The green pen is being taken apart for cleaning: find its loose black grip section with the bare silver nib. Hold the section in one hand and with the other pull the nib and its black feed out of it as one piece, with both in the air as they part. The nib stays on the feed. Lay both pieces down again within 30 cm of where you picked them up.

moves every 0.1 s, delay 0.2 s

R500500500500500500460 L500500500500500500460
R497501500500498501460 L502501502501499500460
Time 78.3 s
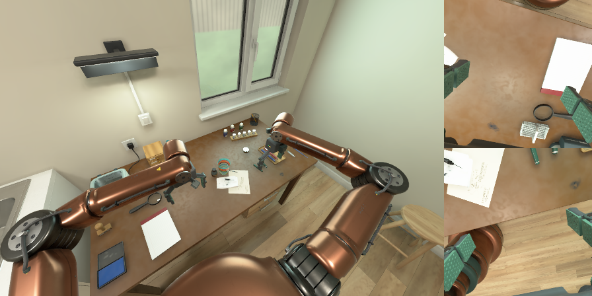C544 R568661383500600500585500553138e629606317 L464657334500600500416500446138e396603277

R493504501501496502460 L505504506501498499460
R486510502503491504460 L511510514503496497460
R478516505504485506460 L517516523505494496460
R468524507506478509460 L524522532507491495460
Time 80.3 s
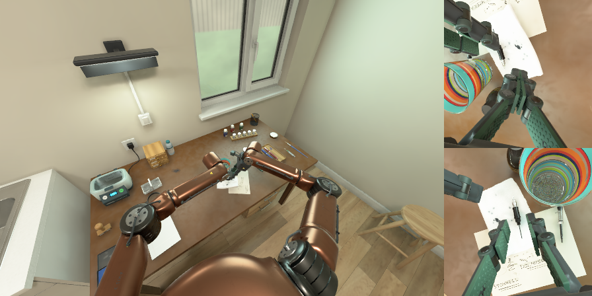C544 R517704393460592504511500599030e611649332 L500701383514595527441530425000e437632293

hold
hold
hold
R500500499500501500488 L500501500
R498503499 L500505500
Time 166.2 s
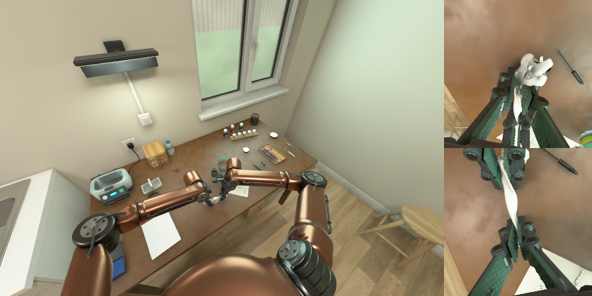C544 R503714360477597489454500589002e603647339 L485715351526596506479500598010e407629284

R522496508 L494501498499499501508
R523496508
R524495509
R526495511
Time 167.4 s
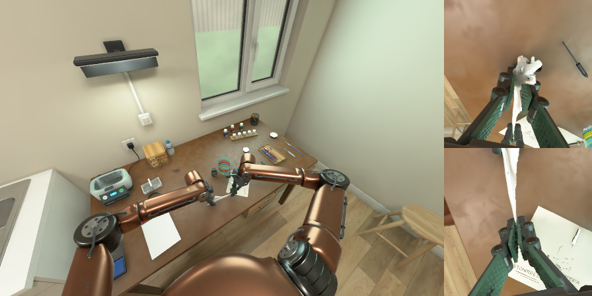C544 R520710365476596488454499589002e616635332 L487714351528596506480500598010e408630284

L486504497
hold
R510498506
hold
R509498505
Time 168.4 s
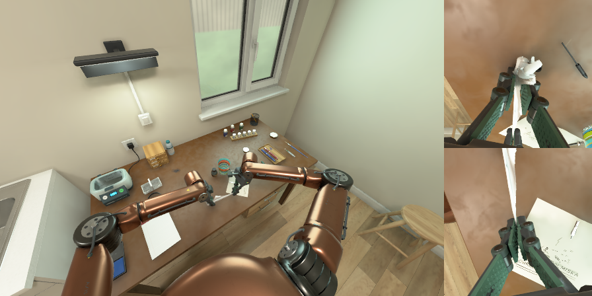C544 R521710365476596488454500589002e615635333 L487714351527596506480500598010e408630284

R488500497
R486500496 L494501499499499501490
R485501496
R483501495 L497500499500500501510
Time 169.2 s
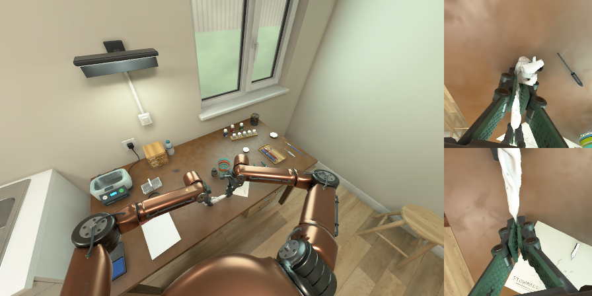C544 R511711362478597489454500589002e608642337 L484715351525597505479500598005e407629284

L500500500500500500497
hold
hold
hold
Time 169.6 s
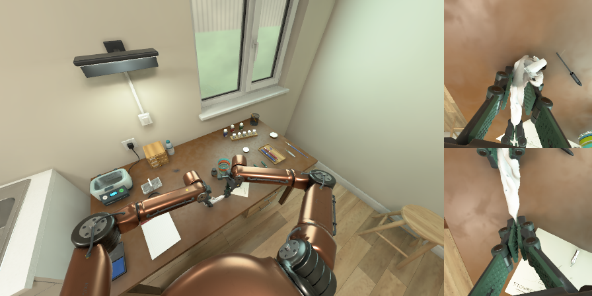C544 R509711362478597489454500589002e607643337 L483715351525597505479500598019e407629284

hold
hold
hold
hold
hold
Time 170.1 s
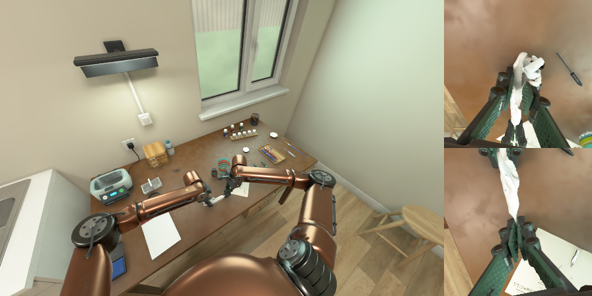C544 R509711362478597489454500589002e607643337 L483715351525597505479500598010e407629284

L500499500500500500521
L500498500
L500497499
L500496499500500500520
L500493500
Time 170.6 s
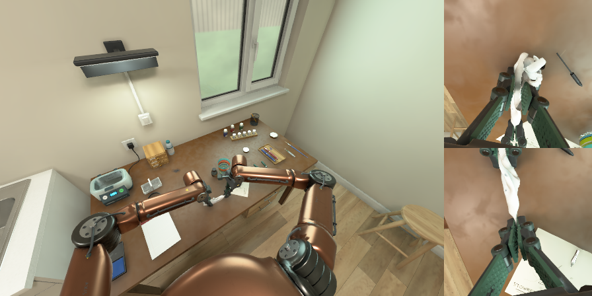C544 R509711362478597489454500589002e607643337 L484715351525597505479500598017e407629284

L501489500
L501483501
L501479500500499500500
L497478501499496501500
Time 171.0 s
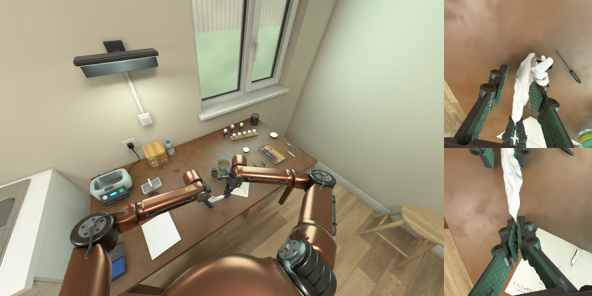C544 R509711362478597489454500589002e607643337 L484712351525597505479500598034e407627284

L493481501499492503526
L487485502498486506500
L483488502497483508500
L484491502497484507500
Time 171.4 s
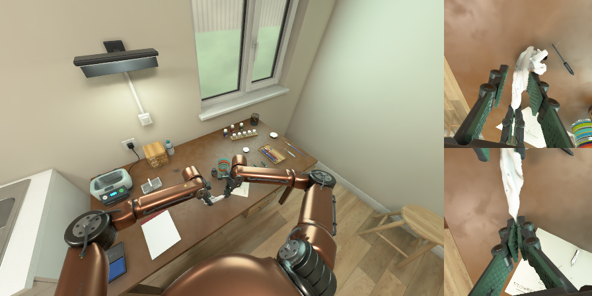C544 R509711362478597489454500589002e607643337 L482705351522597506473500596037e406622284

L488493501498488506500e504486502
L493496500499493503500
hold
L499500500
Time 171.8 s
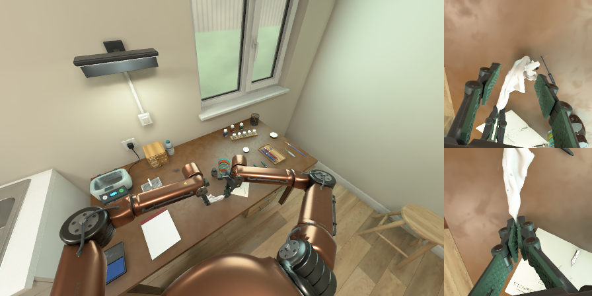C544 R509711362478597489454500589002e607643337 L477701352513599506455500589060e407617285

hold
hold
hold
hold
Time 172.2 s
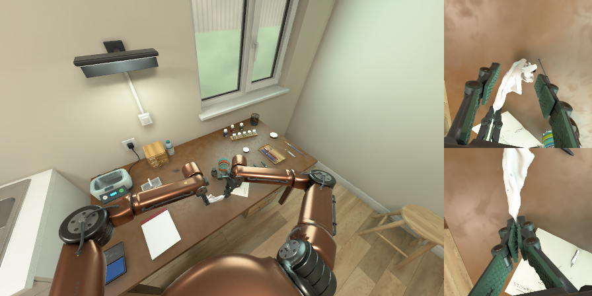C544 R509711362478597489454500589002e607643337 L477701352513599506454500589060e407617285

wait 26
L499500501500505500480
L499499502500510500500
L498499505500518500500
L498499506500525499500
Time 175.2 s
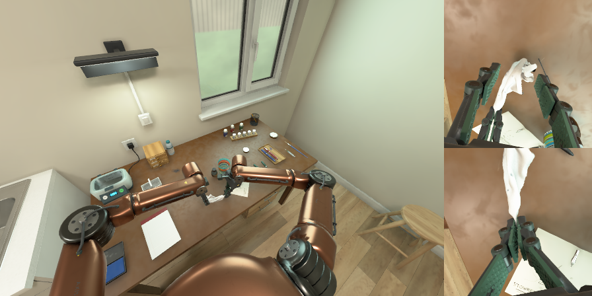C544 R509711362478597489454500589002e607643337 L476701353513599506459500591055e407618285

L497499508500529499500
L497498508500531499500
L497498509500531499500
L496499509500532500500e514502506
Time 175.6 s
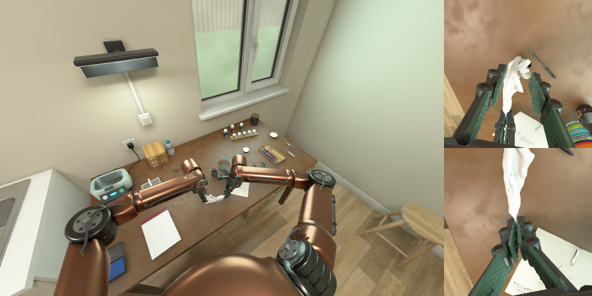C544 R509711362478597489454500589002e607643337 L476701355515599501491501600040e410620286

L496499509500531499500e516501507
L496499508500531500500
L497498508500531499500
L497498508500532499500
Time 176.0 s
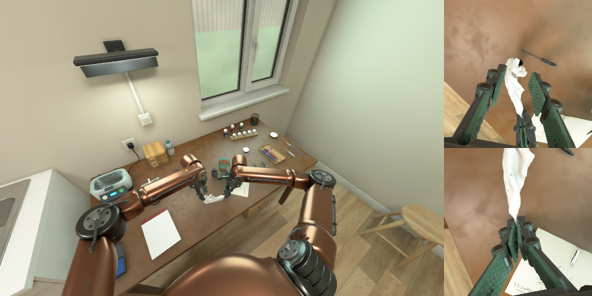C544 R509711362478597489454500589002e607643337 L474701358515599494531501595040e416621288

R500500499 L497498509500531499500
L496498509501530500500
L497499506501524500500
L498499504501518500500
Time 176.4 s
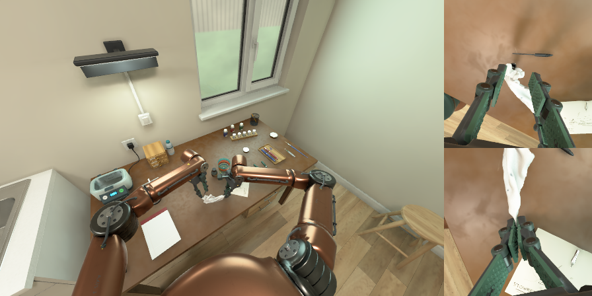C544 R509711362478597489454500589002e607643337 L473700362513598488565501576040e423623291

L499499503500509500500
L500499501500504500500
hold
hold
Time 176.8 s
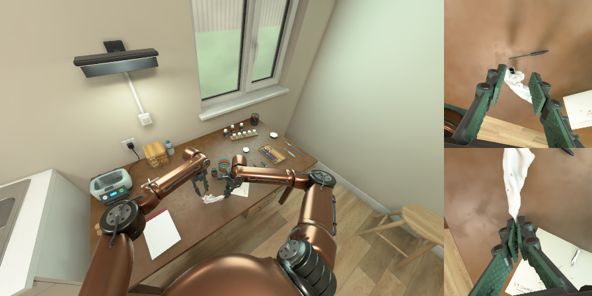C544 R509711362478597489454500589002e607643337 L473700363511598486576500565040e427623292

hold
hold
hold
hold
hold
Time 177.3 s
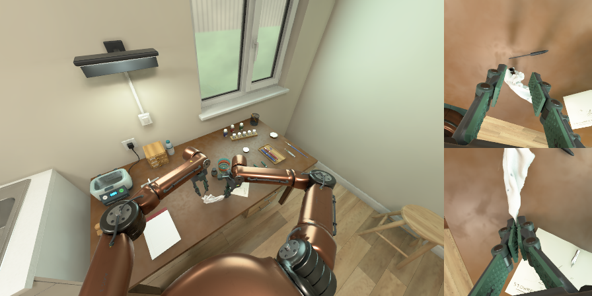C544 R509711362478597489454500589002e607643337 L473700363511598487576500565040e427623292

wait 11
L499502498498497498488
L499505496496494496500
L498509494494490493500
L498512492492488491500
L499513491491488491500e496512497
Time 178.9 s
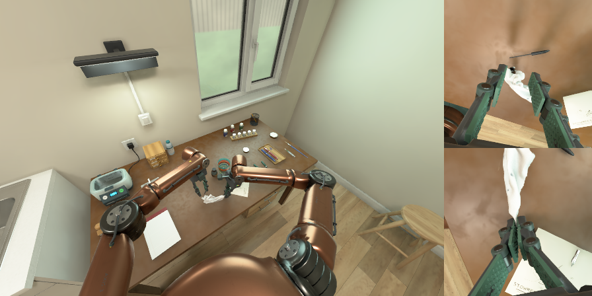C544 R509711362478597489454500589002e607643337 L472701362514598485574500567036e426624292

L499513492492489492500
L501512494495493495500
L502511495
L504511496499499499500
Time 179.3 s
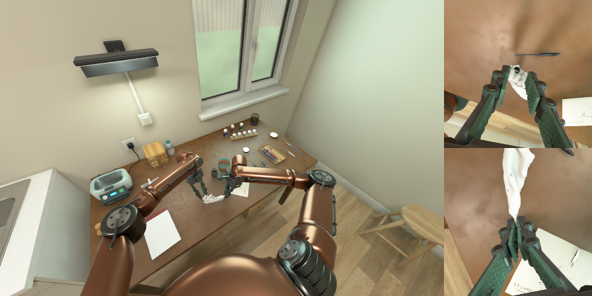C544 R509711362478597489454500589002e607643337 L472706359528593478563500578028e425629290

L504511496
L503510497
L502507498
hold
